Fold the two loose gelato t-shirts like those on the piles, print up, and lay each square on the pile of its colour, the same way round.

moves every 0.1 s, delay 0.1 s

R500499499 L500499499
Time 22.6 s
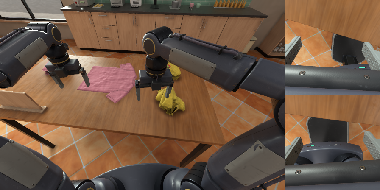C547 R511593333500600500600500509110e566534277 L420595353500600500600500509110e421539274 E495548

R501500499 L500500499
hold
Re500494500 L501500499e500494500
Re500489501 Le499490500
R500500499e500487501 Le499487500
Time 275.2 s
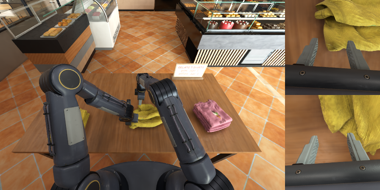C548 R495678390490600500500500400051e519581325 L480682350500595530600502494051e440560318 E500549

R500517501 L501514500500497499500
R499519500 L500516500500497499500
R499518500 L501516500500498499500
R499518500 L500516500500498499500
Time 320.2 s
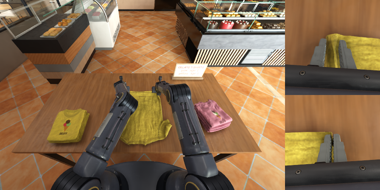C548 R534693429500585553600500500004e540596335 L460693430500585552600500501024e481607332 E500549

L497499499
L498498499
L495498499
L490497499
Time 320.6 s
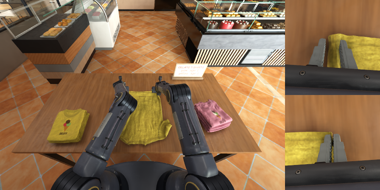C548 R534693429500585553600500500004e540596335 L458693430500585552600500500024e480607332 E500549

L484495497
L481491496500500500504
L480485493
L483481492500500499508
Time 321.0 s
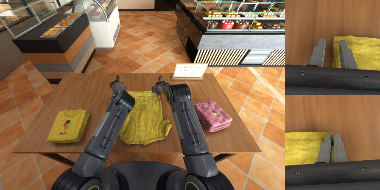C548 R533693429500585553600500500004e540596335 L453692430500585552600500500024e477605333 E500549

L491478491500500498500
L497476490499500497512
L503475487498500496500
L505476486497500496500
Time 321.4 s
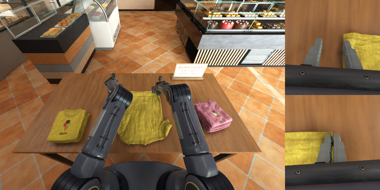C548 R534693429500585553600500500004e540596335 L448682426503586551600497500036e476593331 E500549

L506478485497500496500
L506480485498500496504
L506484487499500497500
L505489491499500498500
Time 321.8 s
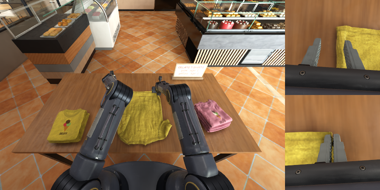C548 R533693429500585553600500500004e540596335 L450674421507587549600492501040e477587329 E500549

L503495495
hold
hold
hold
Le495499501
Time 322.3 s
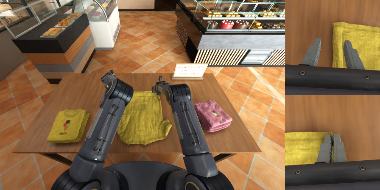C548 R534693429500585553600500500004e540596335 L452672419508587548599490501040e477584327 E500549

L501501498500500499500
L504503498501500497500
L507506497502499495500
L510509496503499493500
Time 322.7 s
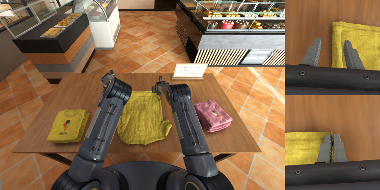C548 R534693429500585553600500500004e540595335 L453673418511587549599487501040e475582328 E500549

L515512495503499492500e489498503
L519513494503498491500e486496503
L522513492503497490500e483495503
L525513489503496489500e482494502
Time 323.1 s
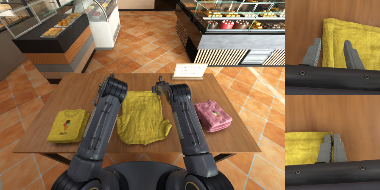C548 R533693429500585553600500500004e540596335 L458677417518584552597477502040e472581328 E500549

L528512487502495489500e481494501
L532510483501495489500e480493501
L536508480500495489500e479493500
L539505476498496490500e479493500
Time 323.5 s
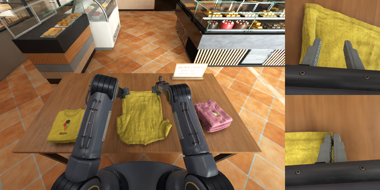C548 R534693429500585553600500500004e540596335 L470683412527578556592462508040e464577328 E500549

L541503472496497491500e478493499
L544500466494498492500e478493498
L548499459492501493500e478495498
L550497453491503495500e478496499
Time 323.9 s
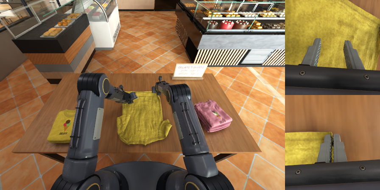C548 R534693429500585553600500500004e540596335 L487684401535577553586451515040e455573327 E500549

L550495448490506496500
L548494443489509496500
L544491444490510496500
L541489443490511497500e478506502
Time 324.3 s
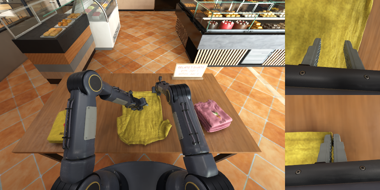C548 R533693429500585553600500500004e540596335 L507683381543581539584448515040e449571326 E500549

L536487445491512498500
L529486451493512498500
L524486456494512498500
L519487463496510498500
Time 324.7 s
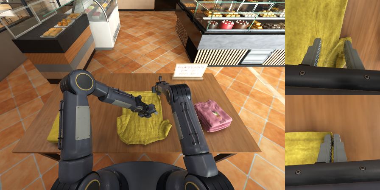C548 R534693429500585553600500500004e540596335 L523677357552583520584446507040e441572326 E500549

L514489470497508499500
L509492479498506499500
L505495488
hold
